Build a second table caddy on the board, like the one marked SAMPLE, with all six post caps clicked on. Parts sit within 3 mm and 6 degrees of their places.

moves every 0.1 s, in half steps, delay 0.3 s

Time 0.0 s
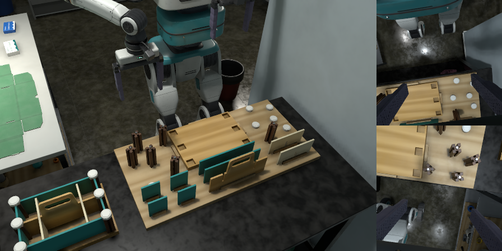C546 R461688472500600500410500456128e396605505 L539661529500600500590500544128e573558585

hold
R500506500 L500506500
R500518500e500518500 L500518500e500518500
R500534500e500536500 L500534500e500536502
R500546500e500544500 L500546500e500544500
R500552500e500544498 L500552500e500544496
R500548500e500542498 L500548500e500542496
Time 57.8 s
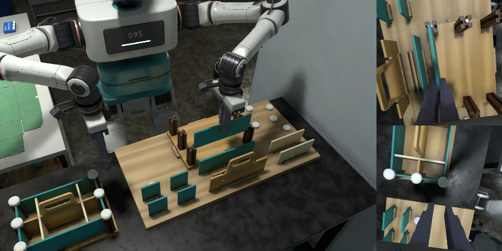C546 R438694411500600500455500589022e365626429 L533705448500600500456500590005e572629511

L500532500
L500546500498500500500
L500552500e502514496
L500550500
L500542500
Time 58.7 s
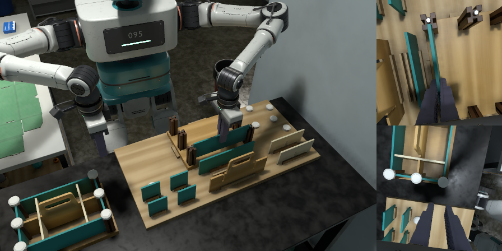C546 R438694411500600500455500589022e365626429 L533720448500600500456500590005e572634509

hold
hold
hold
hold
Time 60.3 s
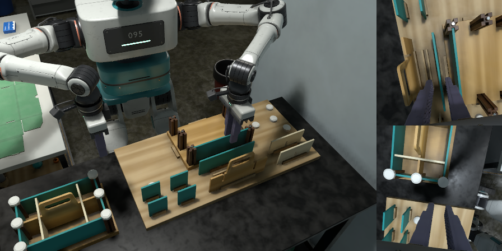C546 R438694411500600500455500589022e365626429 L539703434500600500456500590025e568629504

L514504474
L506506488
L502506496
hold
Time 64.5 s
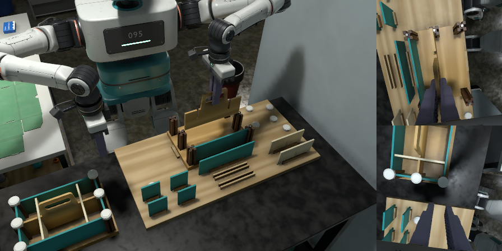C546 R438694411500600500455500589022e365626429 L524690465500600499456501590005e573622522

hold
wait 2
L500504500
L500508500
L500510500
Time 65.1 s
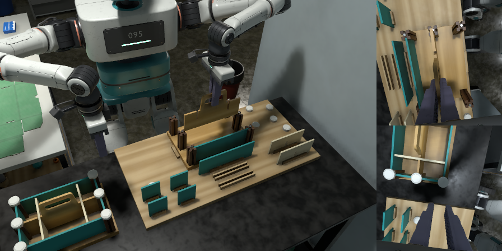C546 R438694411500600500455500589022e365626429 L524691465500600500456500590005e574623522

L500510500
L500510500
L500508500
hold
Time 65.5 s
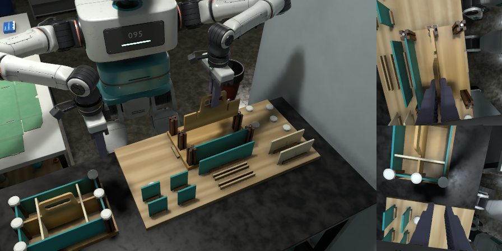C546 R438694411500600500455500589022e365626429 L524693465500600500456500590005e574623522

hold
hold
L500506500
L500516500
L500532500
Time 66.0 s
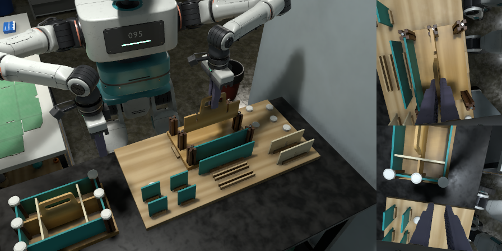C546 R438694411500600500455500589022e365626429 L524695465500600500456500590005e574624521

L500544500
L500550500
L500550500
L500544500e500510492
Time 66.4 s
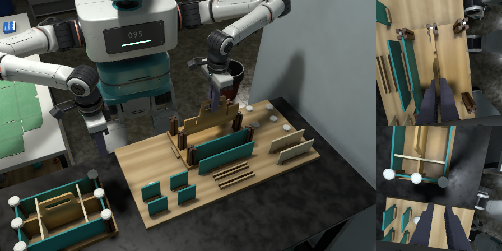C546 R438694411500600500455500589022e365626429 L524700465500600500456500590005e575626521

L500534500
L500522500
L500512500500500500518
L500504498
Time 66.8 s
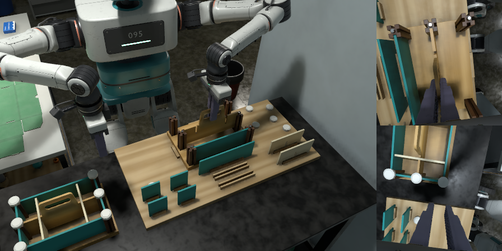C546 R438694411500600500455500589022e365626429 L524710465500600500456500590005e575629519

hold
L500500500
hold
hold
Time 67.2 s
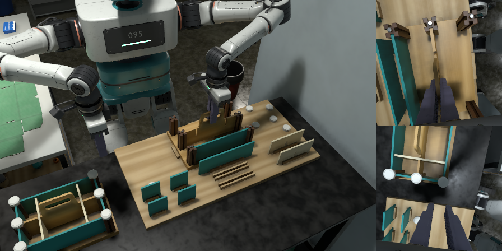C546 R438694411500600500455500589022e365626429 L524713465500600500456500590005e575631518

L500498500
L500486500
L500468500
L500444498
L504426492
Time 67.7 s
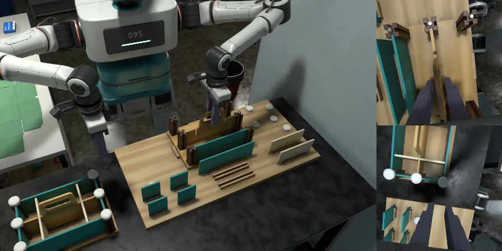C546 R438694411500600500455500589022e365626429 L524712465500600500456500590023e575631518

L512436478
L521462460
L531500440e488494470
L537534427
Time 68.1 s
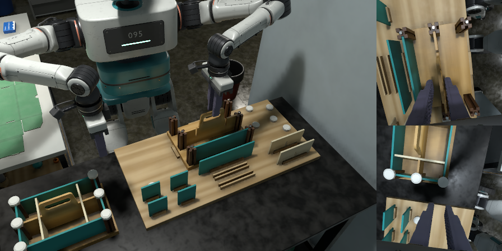C546 R438694411500600500455500589022e365626429 L525699464500600499456501590023e575627520

L537556425
L537566431
L531564440
L523558452
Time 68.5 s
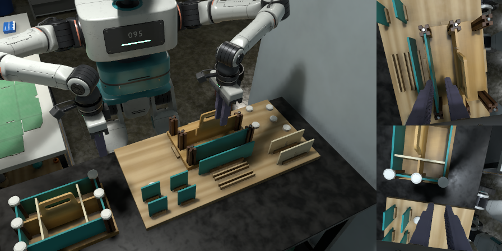C546 R438694411500600500455500589022e365626429 L532701450500600500456499590023e572626514

L516544468
L508528484
L504516494
L502508498
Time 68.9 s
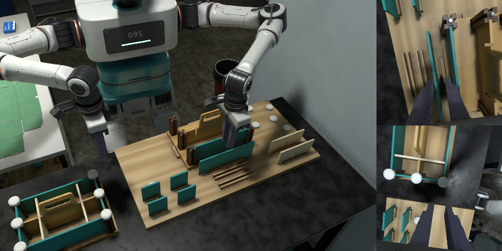C546 R438694411500600500455500589022e365626429 L537714438500600501456499590023e570633505

hold
hold
L500516500
L500532498
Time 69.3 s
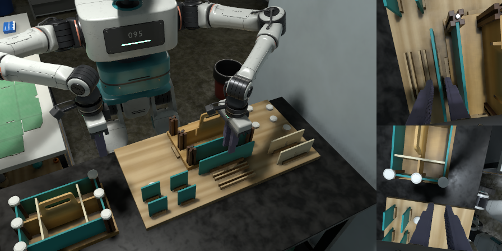C546 R438694411500600500455500589022e365626429 L538717437500600500456500590023e570635503

L500542500e498510494
L500544500
L498534500
L500520500
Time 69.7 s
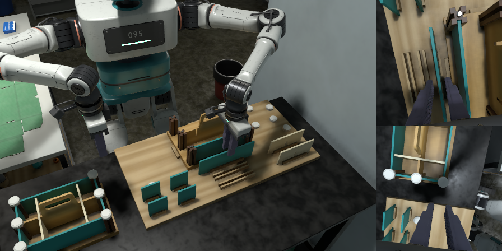C546 R438694411500600500455500589022e365626429 L538722436500600500456500590023e570636503

L500510500
hold
hold
L500498500500500500476
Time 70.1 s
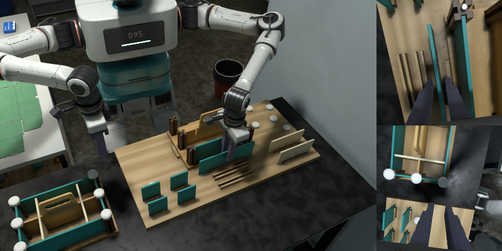C546 R438694411500600500455500589022e365626429 L538728436500600500456500590023e569639501

hold
hold
hold
hold
hold
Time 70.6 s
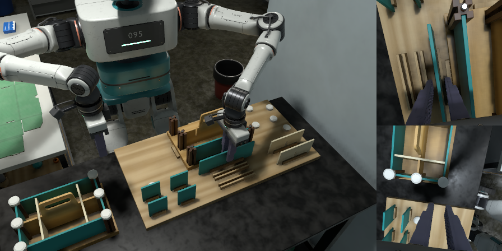C546 R438694411500600500455500589022e365626429 L538728437500600500456500590023e569639501

L500498500
L500486500
L500468500
L500440500
L498416502
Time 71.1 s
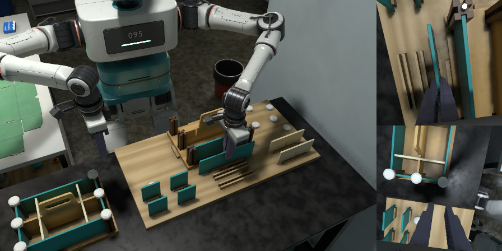C546 R438694411500600500455500589022e365626429 L538728437500600500456500590005e569639501

L498402504
L494400512
L486404528e498452524
L477412544
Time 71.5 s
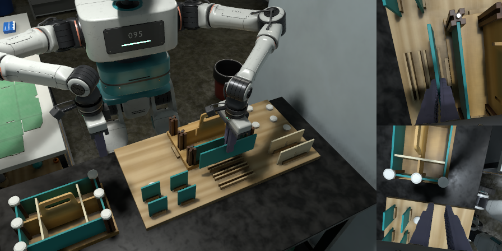C546 R438694411500600500455500589022e365626429 L538716437500600499456501590005e570634504

L469424560
L463440571
L459458581
L455474587
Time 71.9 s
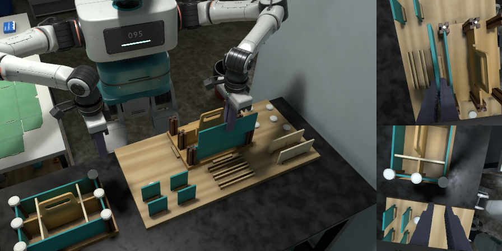C546 R438694411500600500455500589022e365626429 L535695442500600499456501590005e570624510

L453494591e511494544
L453512591e509498540
L457534583e510508530
L461552573e512516520
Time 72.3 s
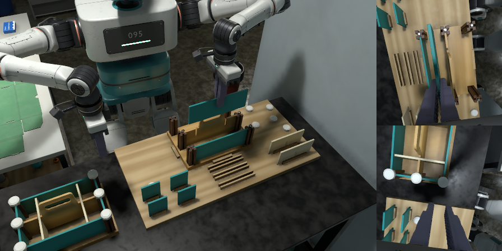C546 R438694411500600500455500589022e365626429 L527685460501600499456501590005e572621520

L471560552e510518508
L484558530
L492544514
L496528506
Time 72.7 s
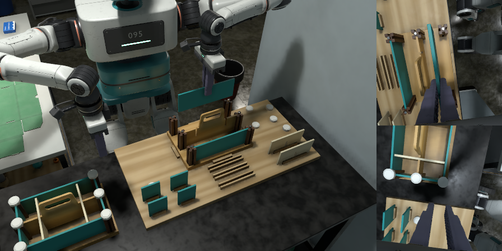C546 R438694411500600500455500589022e365626429 L518691478501600499456501590005e575622527

L500516502
L500508500
hold
hold
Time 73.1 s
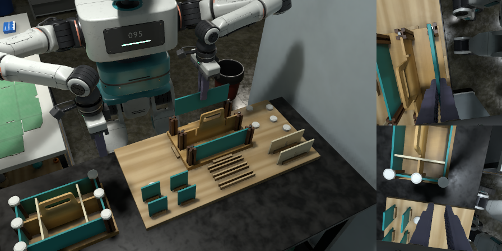C546 R438694411500600500455500589022e365626429 L515701482500600500456500590005e576625526

hold
L500502500
L500504498
L500506498
L500508500
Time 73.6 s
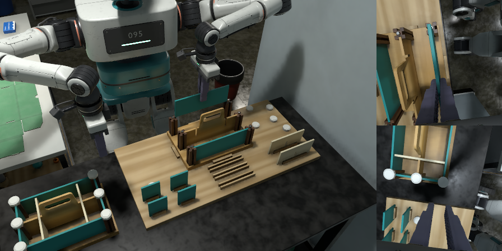C546 R438694411500600500455500589022e365626429 L515702482500600500456500590005e576626526

L500510500
L500510500
L500508500
hold
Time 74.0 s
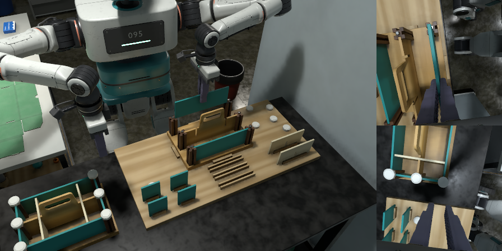C546 R438694411500600500455500589022e365626429 L515704482500600500456500590005e576626525

hold
hold
L500506500
L500516500
L500532500
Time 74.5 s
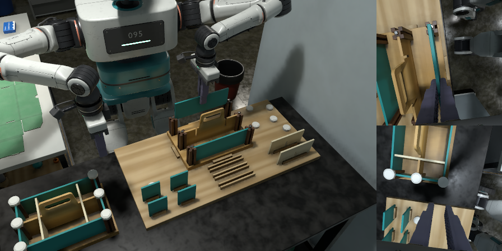C546 R438694411500600500455500589022e365626429 L515705482500600500456500590005e576627525

L500546500
L500552500e502516488
L500550500e500514488
L500542500
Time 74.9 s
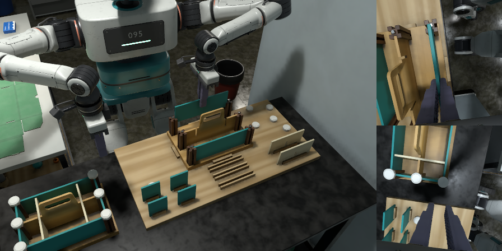C546 R438694411500600500455500589022e365626429 L515711482500600500456500590005e576629524

L500532500
L500522500
L500512500500500500517
L500506500
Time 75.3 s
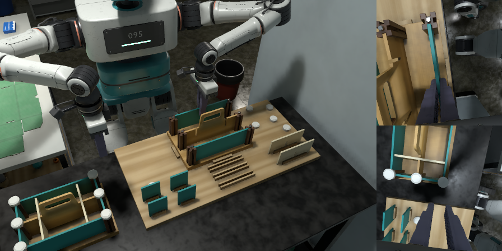C546 R438694411500600500455500589022e365627429 L515721482500600500456500590005e577633521

hold
hold
L500496500
L500484500
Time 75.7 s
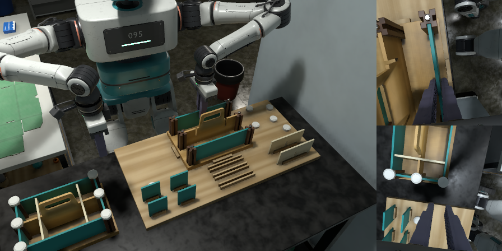C546 R438694411500600500455500589022e365627429 L515723482500600500456500590020e577634520

L500466500
L500436500
L498412496e494460518
L494408476e486452500
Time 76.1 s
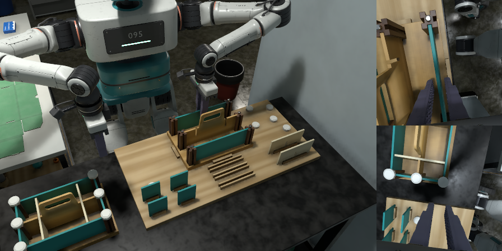C546 R438694411500600500455500589022e365627429 L515721482500600500456500590022e577634520

L489416452
L481440424
L475466404
L473490396
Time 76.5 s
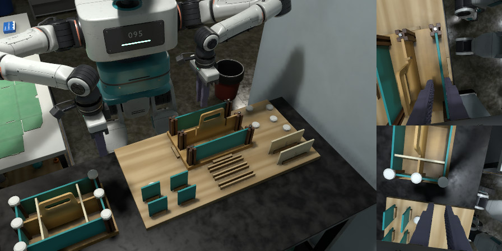C546 R438694411500600500455500589022e365626429 L514703479500600500456500590022e575626523

L473506394e453492417
L473520394e451500421
L473528396
L475534396
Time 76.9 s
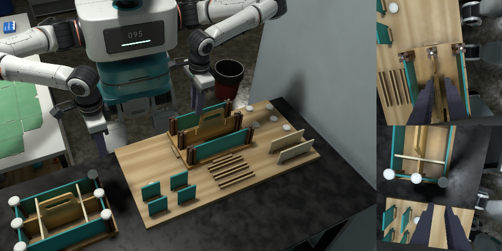C546 R438694411500600500455500589022e365626429 L509696458500600501456499590022e567621508

L475538396
L475544400
L477548404
L479548414
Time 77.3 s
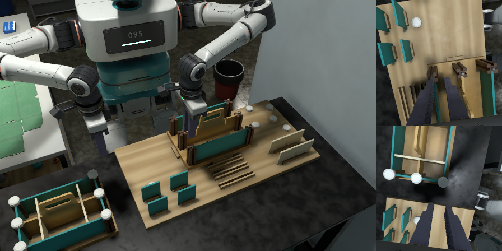C546 R438694411500600500455500589022e365626429 L503702435500600501456499590022e556623491

L483546428
L491538452
L496528474
L500518488
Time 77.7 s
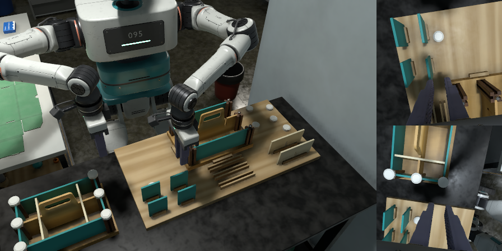C546 R438694411500600500455500589022e365626429 L498712416500600501456499590022e542631477

L500510496
hold
hold
hold
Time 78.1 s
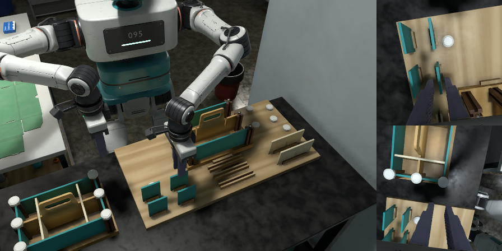C546 R438694411500600500455500589022e365626429 L497717411500600500456500590022e537636473

L500516500
L500532500
L500542500
L500542500
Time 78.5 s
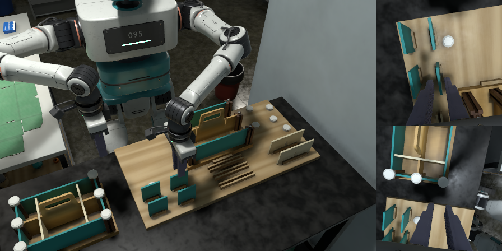C546 R438694411500600500455500589022e365626429 L496718411500600500456500590022e537636473

L500534500
L500522500
L500510500
hold
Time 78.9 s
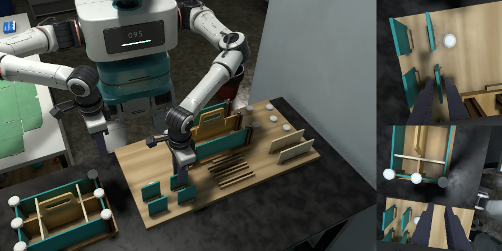C546 R438694411500600500455500589022e365626429 L496727411500600500456500590022e536641472

hold
L500500498498500500478
hold
hold
hold
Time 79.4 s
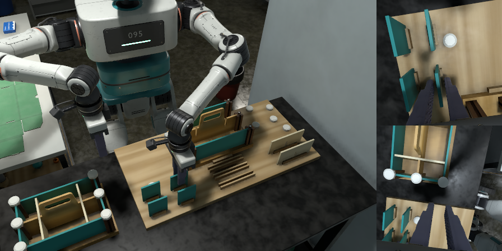C546 R438694411500600500455500589022e365626429 L496729411500600500456500590022e536642472

hold
hold
L500490502
L500478500
L502454502500498500500e502472504
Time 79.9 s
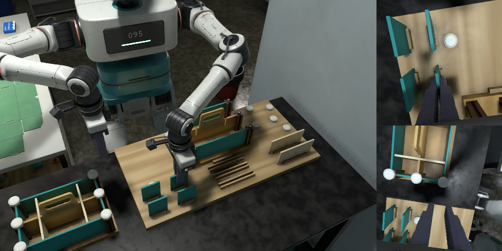C546 R438694411500600500455500589022e365626429 L497729411500600499456501590005e537642472

L504428506e506456510
L510410516502490500500e514448518
L520408532502480500500e528444530
L529416546502474500500
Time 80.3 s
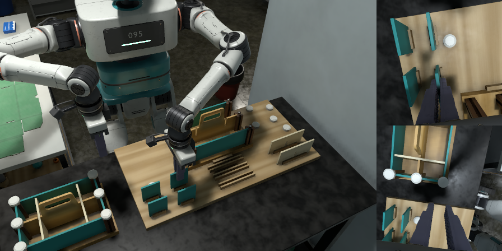C546 R438694411500600500455500589022e365626429 L497723411500600499455501589005e537639473

L535428556502468500500
L539440561502464500500
L539450563502462500500
L539458565502462500500
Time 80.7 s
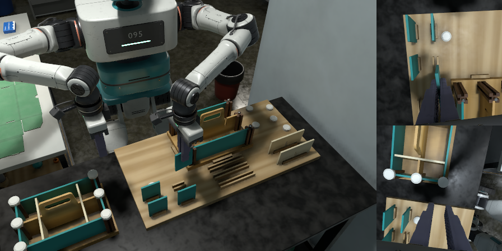C546 R438694411500600500455500589022e365627429 L501704417500600499444501583005e543627479

L541464563502464500500
L541470563502464500500
L539476563502462500500
L539478563502462500500e533484562
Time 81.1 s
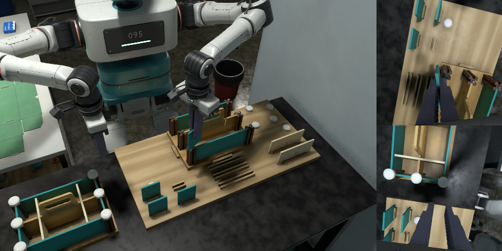C546 R438694411500600500455500589022e365627429 L509692431500600499423501564005e554619491

L539482563502464500500e531486564
L539484563502464500500
L539488563502464500500
L539492561502464500500
